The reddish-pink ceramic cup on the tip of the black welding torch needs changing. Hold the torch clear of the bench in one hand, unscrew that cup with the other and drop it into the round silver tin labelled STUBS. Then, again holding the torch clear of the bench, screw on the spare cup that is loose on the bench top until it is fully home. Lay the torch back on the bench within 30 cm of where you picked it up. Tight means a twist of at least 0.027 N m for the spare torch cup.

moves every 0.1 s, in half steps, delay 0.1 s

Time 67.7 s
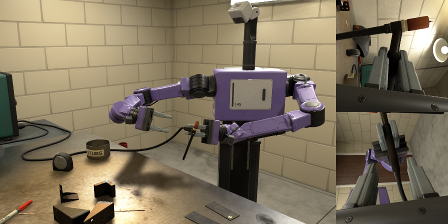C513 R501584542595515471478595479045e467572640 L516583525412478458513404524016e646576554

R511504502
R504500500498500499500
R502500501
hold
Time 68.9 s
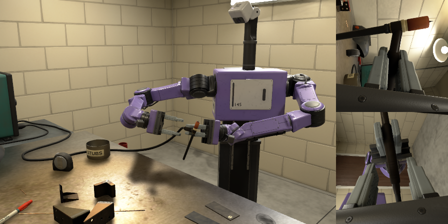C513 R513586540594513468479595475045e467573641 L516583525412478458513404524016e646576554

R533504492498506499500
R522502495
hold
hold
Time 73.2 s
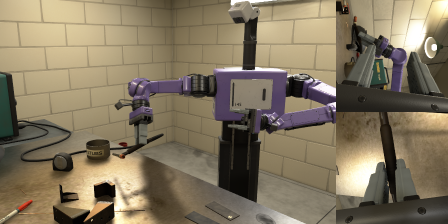C513 R472595516500586449441541569016e464557627 L559575535412478458512404524049e689569557

R435506479525536532500
R435508479525536532500
R437514480525538532500
R439528481523536531500
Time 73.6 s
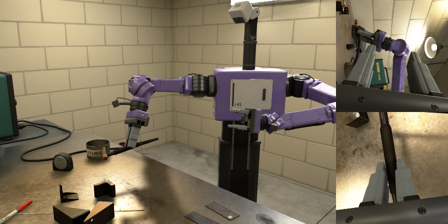C513 R462596512476590463451522584016e465552616 L559575535412478458512404524049e689569557

R441550482523536531500
R450576486519530526500
R466598491513520517500
R482602496
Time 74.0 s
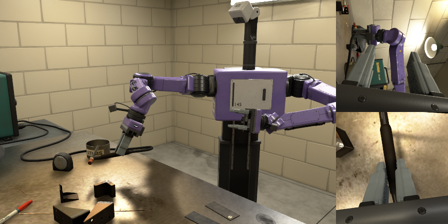C513 R453603509457588480466504594016e469549603 L559575535412478458512404524049e689569557

R493590500
R499570502502500501500
R501550503
R502532501
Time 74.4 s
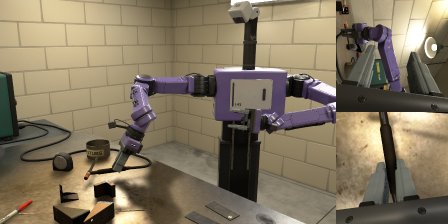C513 R450617508452587485470500595016e471552598 L559575535412478458512404524049e689569557

R502518501
hold
hold
hold
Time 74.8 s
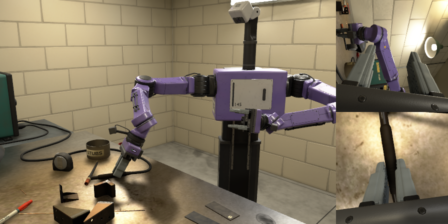C513 R450621508452586485470500595016e471553598 L559575535412478458513404524049e689569557

hold
hold
R502500501500500500540
R502500501500500500540
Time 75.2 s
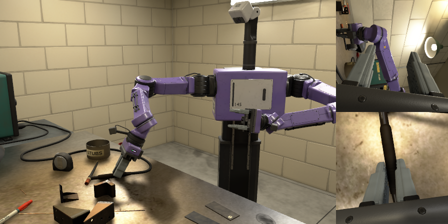C513 R450621508452586485470500595016e471553598 L559575535412478458513404524049e689569557

R500500500500500500540
R500500500500500500516
hold
hold
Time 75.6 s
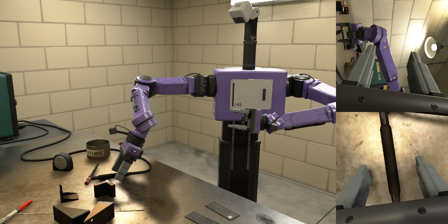C513 R451621508452586485470500595070e471553598 L559575535412478458513404524049e689569557

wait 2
R502494501
R508478503e496500510
R516458505
R527432510
R538412514
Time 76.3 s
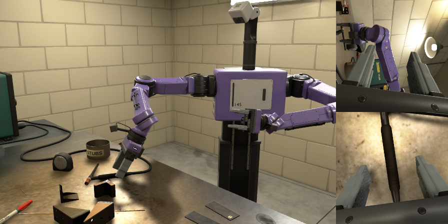C513 R452618509452586485470500595070e471553599 L559575535412478458513404524049e689569557

R548398525
R558396536
R566398545
R572402551
